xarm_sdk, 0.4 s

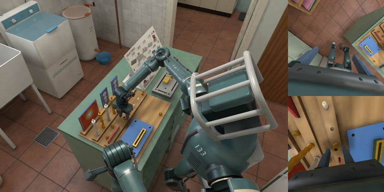R 421 -368 74, 0 0 -100, -86 51 0, 37. L 391 145 400, 0 0 -100, 0 -100 0, 110. Base. Camera 331 391 1108, -3 -66 -75, -100 5 -1
right.set_servo_cartesian([420.6, -367.8, 74.3, -179.9, 0.1, -120.6])
right.set_gripper_position(285)
left.set_servo_cartesian([391.0, 144.7, 400.2, 180.0, -0.1, 0.1])
left.set_gripper_position(850)
base.move(0.0, 0.0, 0.0)

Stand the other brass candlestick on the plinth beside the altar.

right.set_servo_cartesian([419.9, -367.7, 55.9, -179.8, 0.1, -120.6])
